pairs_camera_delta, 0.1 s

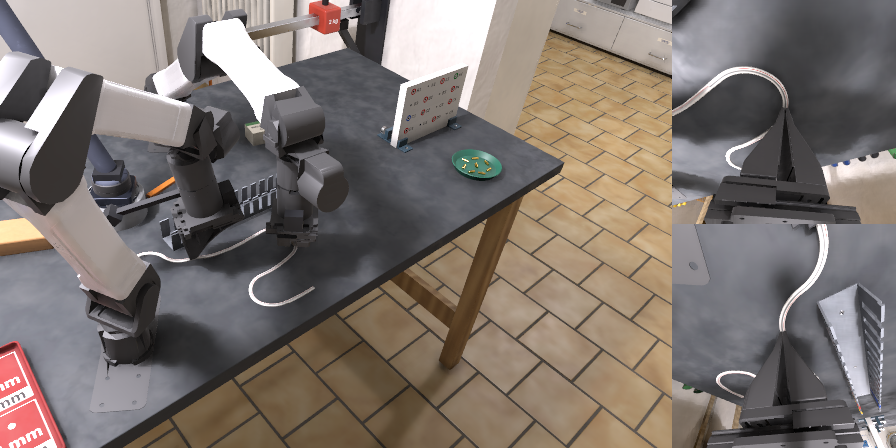R -237 48 882, 7 69 72, -41 -64 65, 1. L -71 27 943, -6 81 58, 100 4 4, 1. Camera 1450, 8 -76 -65

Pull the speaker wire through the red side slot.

R: position x=-4 y=-27 z=-12 rotation rx=+3.2 ry=+0.9 rz=-0.2 grip=-1 | L: position x=-4 y=-17 z=+5 rotation rx=+3.3 ry=-0.3 rz=+0.3 grip=-1
